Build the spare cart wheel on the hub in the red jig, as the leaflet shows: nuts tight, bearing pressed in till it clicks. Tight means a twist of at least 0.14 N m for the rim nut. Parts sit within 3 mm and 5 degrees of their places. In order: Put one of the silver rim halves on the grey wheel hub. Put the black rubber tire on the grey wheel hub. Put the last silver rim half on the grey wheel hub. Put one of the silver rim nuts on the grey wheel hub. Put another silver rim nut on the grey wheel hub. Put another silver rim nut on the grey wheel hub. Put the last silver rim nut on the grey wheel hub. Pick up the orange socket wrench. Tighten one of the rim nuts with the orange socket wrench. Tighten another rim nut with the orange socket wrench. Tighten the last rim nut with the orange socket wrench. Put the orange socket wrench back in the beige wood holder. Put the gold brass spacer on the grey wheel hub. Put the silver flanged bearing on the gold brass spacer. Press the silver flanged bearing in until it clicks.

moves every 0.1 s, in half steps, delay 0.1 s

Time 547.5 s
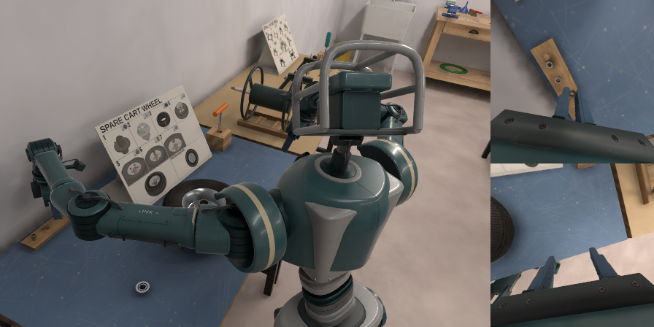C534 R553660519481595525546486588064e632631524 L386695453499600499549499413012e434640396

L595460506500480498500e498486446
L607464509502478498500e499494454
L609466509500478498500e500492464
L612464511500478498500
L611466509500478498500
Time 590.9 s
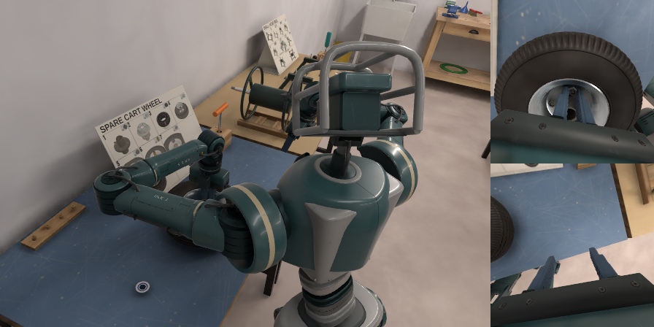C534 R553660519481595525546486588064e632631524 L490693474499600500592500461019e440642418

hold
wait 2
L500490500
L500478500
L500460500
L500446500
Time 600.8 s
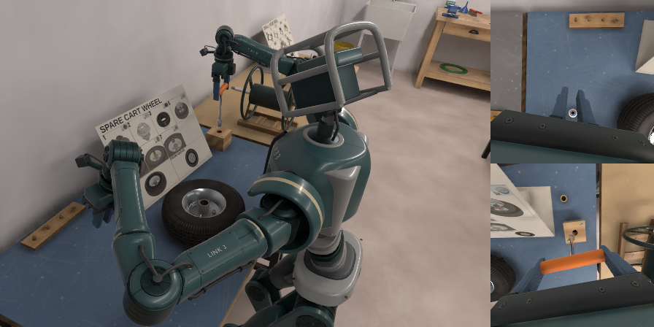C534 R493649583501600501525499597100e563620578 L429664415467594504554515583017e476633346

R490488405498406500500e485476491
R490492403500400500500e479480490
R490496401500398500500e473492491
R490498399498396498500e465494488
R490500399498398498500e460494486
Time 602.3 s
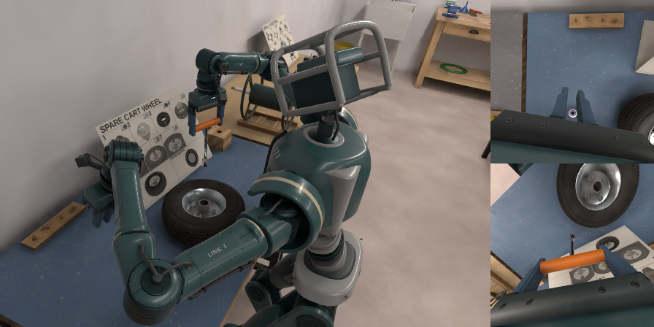C534 R484646506499600501436500423100e532611561 L429664415467594504554515583017e476633346

R490498399498398500500e445488435
R490500403500400500500e443504433
R490504406500404502500e447510433
R492512418498416502500e456512440
R493522434498434500500
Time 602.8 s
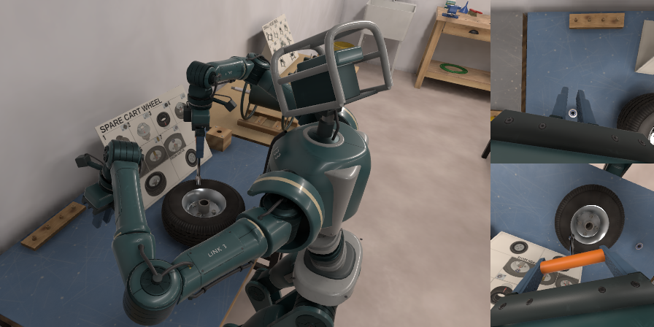C534 R481647481500600501521501402100e517609544 L429664415467594504554515583017e476632345

R496530460500456500500
R498534478500476500500
R499528492
R500520498
R500508500500500502500
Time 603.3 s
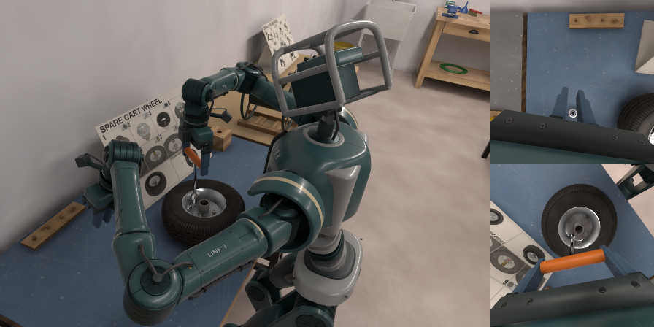C534 R480654470500600500554501416100e512614537 L429664415467594504554515583017e476632345

R500502500
R500498500500500500500
hold
hold
hold
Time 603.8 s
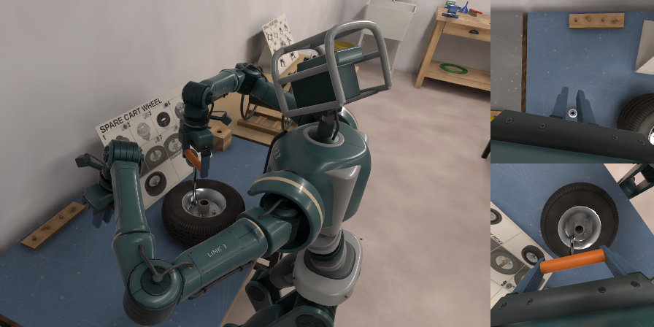C534 R480655470499600500554501416100e512614537 L429664415467594504554515583017e476632345

hold
R502500500
R502502502498500498500
R502506502
R500508500
R500510500
R500498500
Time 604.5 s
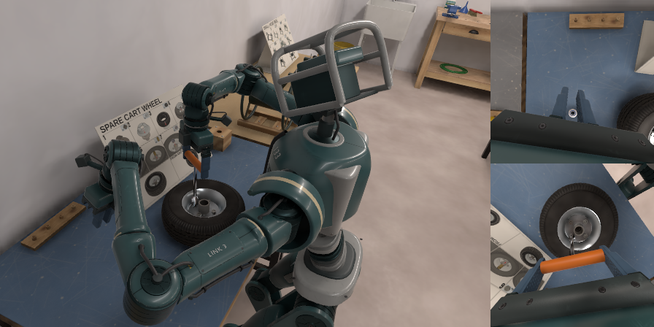C534 R480656471500600499554500416100e512615538 L430664415467594504554515583017e476632345

hold
hold
hold
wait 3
R500498498
R500496498
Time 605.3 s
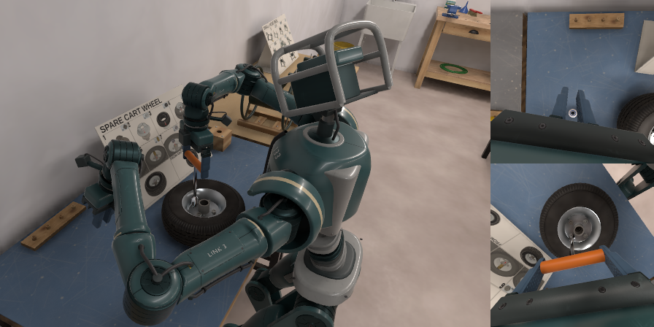C534 R480656471500600499554500416100e512615538 L429664415467594504554515583017e476632345

hold
R500498500500498502500
R500502500
R500506500
R500510500
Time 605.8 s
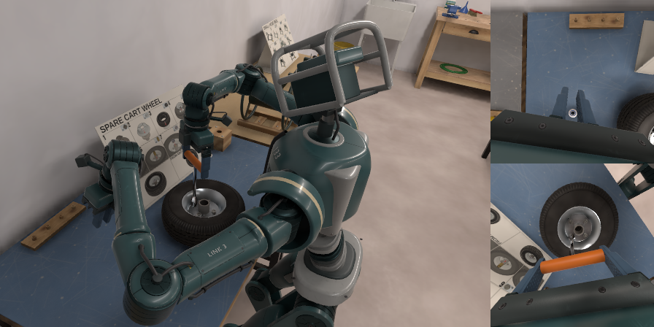C534 R480656470499600500555500417100e512615538 L429664415467594504554515583017e476632345

R500510500
R500510500
R500510500
hold
R500502500
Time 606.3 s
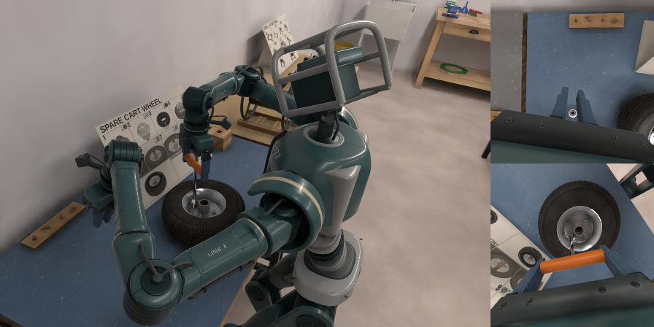C534 R480659470499600500555500417100e511616538 L430664415467594504554515583017e476632345

R500498500
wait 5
R500500500500548500500
R500500498500596500500
R500498498500620500500
R498498498500620500500
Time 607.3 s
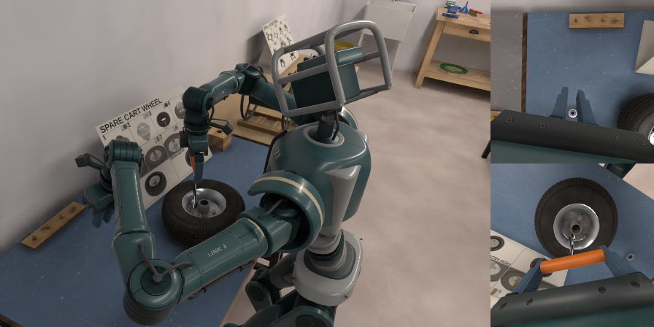C534 R480659470499600500515500401100e512615538 L429664415467594504554515583017e476632345

R498498498500620500500e508472495
R498498498500622500500
R498498498500622502500
R498498500498622502500
R498498500498622502500e512468495
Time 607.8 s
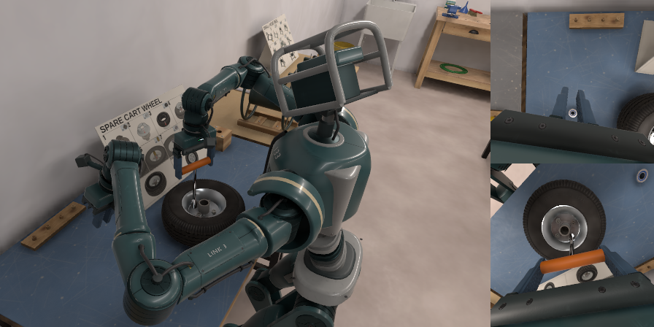C534 R480659470499600502419501441100e513608536 L430664415467594504554515583017e476633345

R498498500500620502500
R498498498500622502500
R496498500500622502500
R498498500500622502500e513468491
R498498502500620502500
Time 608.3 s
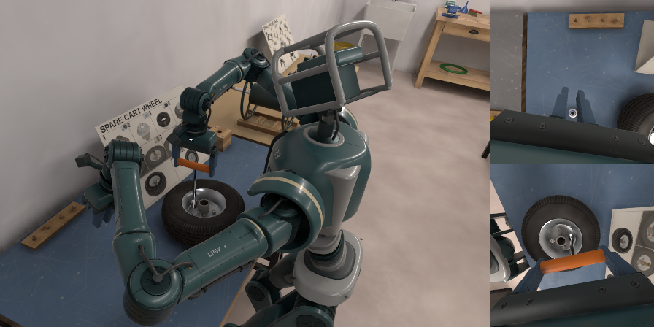C534 R479659470501600502410500545100e516601534 L430664415467594504554515583017e476632345

R498498502502622504500
R498498502502622502500
R500498502502622502500e518462484
R500498502502620502500
R500498502502620502500
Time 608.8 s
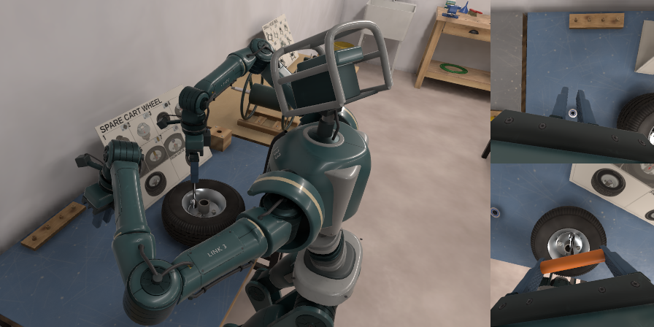C534 R479659471502600501498499600100e519593532 L429664415467594504554515583017e476632345

R500498500502614502500
R500498500502574502500
hold
R498498500500504500500
hold
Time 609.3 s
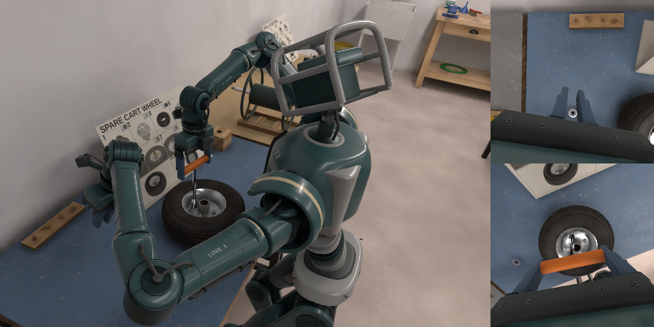C534 R480659471502600500559499581100e523587528 L430664415467594504554515583017e476632345

hold
R500500500502500502510
hold
hold
hold
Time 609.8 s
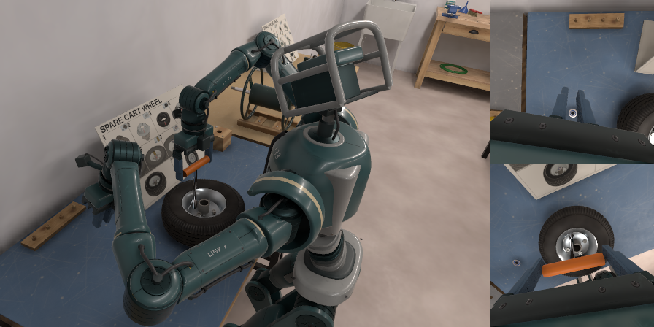C534 R479659471502600501559498580110e523587528 L429664415467594504554515583017e476632345

R502500500500492500500
R504502500498450500500e497510508
R504502498498404500500
R502502500498382500500
R500500500496376500500
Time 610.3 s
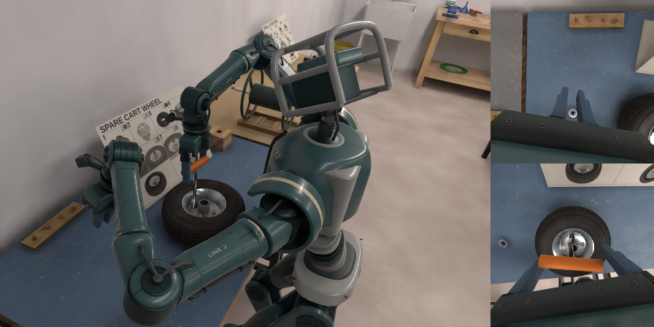C534 R480659470502600501519499598110e522589530 L430664415467594504554515583017e476633345

R500500500496374500500
R500500500498374502500e486532516
R500500500498378502500
R500500500498376500500
R500502500498374500500
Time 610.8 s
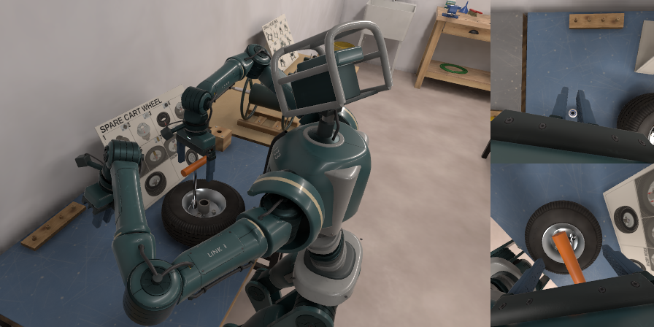C534 R480659471501600501420500560110e517599535 L430664415467594504554515583017e476632345

R500500500498376500500e489528507
R500500500498376502500
R500500498498376502500
R500502498500374500500
R500500500500384500500
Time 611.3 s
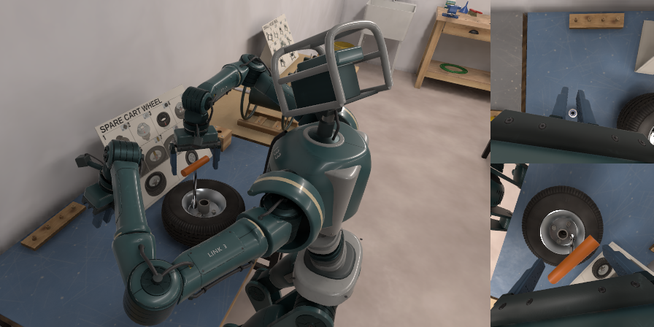C534 R480659471500600500412500453110e514607537 L430664415467594504554515583017e476632345

R500500500500426500500
R500500500500470500460
R500500500500496500460
R500500500500502500460
R500500500500502500460
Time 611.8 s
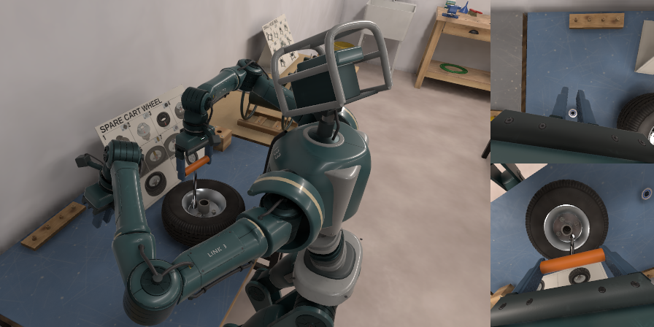C534 R480659470500600501440501420100e513611537 L429664415467594504554515583017e476632345

R500500500500508500490
R500500500500550500490e506482499
R500500500500596500490
R500500500502618500500
R500500500502624500500
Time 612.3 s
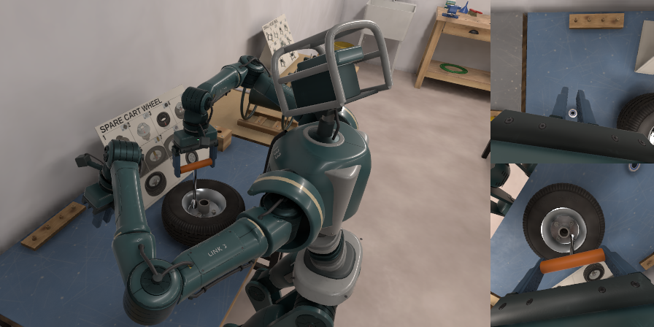C534 R480659470500600500411500454100e514608537 L430664415467594504554515583017e476632345

R500500500502626500500e513466493
R500500502502624500500
R502500500502624500500
R502500500502624498500
R502500500502624498500e515464486
